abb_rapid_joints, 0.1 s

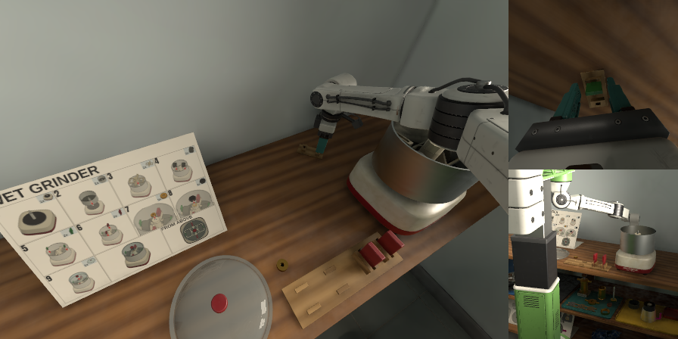R joints 66 77 -106 61 86 -70 -32, 812 -430 852, 0 0 -100, -48 88 0, 50. Torso joints 483. Base. Camera 503 146 1402, 51 -41 -75, -63 -78 0
MoveAbsJ [66.1,77.2,-106.1,60.9,86.2,-70.0,-31.6], vmax, fine, tool0;
g_MoveTo 49.7;
Set_torso [483.5];
Set_base [0.0,0.0,0.0];

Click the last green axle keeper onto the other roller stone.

MoveAbsJ [66.0,77.1,-106.0,60.8,86.2,-70.0,-31.7], vmax, fine, tool0;
g_MoveTo 9.7;
